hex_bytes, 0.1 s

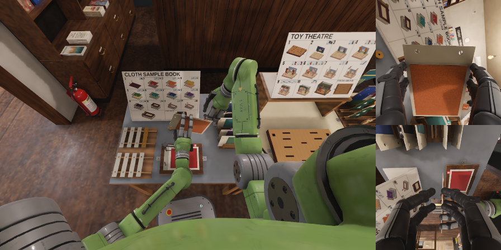R 96 590 402, -32 95 1, 1 1 -100, 10, tips 18 -13 146, 18 14 147, -18 13 146, -18 -14 147. L -26 657 384, -1 5 100, 32 -95 5, 124, tips 18 70 148, 18 -70 147, -18 -70 147, -18 70 147. Base. Head -10 60. Camera 1646, 0 87 50, 100 0 0

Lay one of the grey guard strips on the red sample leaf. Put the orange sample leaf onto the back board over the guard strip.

8DC74D82A8088837FBE938008008008008008008008008008008008008147987B39577C47B9229800800800800800800800800800800800800800800800800800
